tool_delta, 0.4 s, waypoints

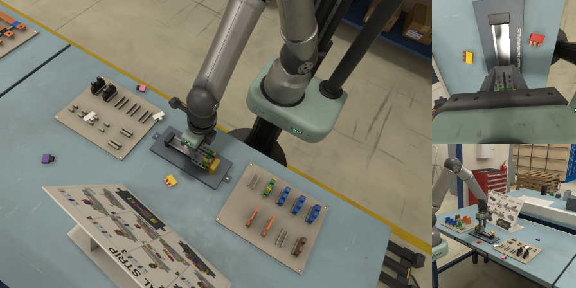R 34 766 430, 0 100 0, 52 0 86, 37. Base. Camera 840, 10 86 50, 99 -12 0

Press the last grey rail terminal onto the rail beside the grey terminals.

R500500500500500500511
